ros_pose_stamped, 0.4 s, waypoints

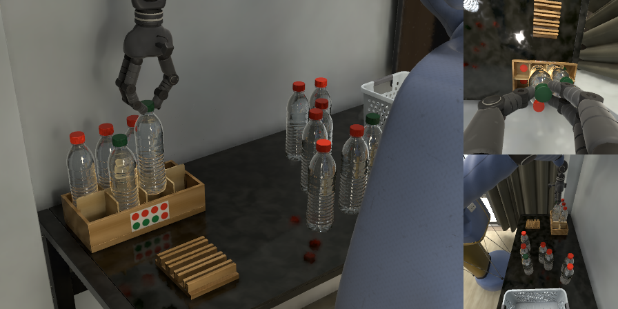R 796 50 1057, 2 8 -100, 14 99 8, 20, tips 0 -20 176, 15 22 177, -15 22 178. Camera -353 852 1643, 65 -60 -46, -68 -73 -2
pose: {position: {x: 0.7957, y: 0.0497, z: 1.0574}, orientation: {x: 0.071, y: 0.997, z: 0.041, w: 0.007}}
gripper: {position: 0.0199}
thumb: {thumb_x: 0.0000, thumb_y: -0.0203, thumb_z: 0.1757}
index: {index_x: 0.0152, index_y: 0.0219, index_z: 0.1773}
middle: {middle_x: -0.0152, middle_y: 0.0223, middle_z: 0.1776}

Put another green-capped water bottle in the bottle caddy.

pose: {position: {x: 0.7961, y: 0.0504, z: 1.0058}, orientation: {x: 0.070, y: 0.997, z: 0.044, w: 0.009}}
gripper: {position: 0.0054}
thumb: {thumb_x: 0.0000, thumb_y: 0.0084, thumb_z: 0.1618}
index: {index_x: 0.0152, index_y: 0.0002, index_z: 0.1685}
middle: {middle_x: -0.0152, middle_y: -0.0015, middle_z: 0.1678}
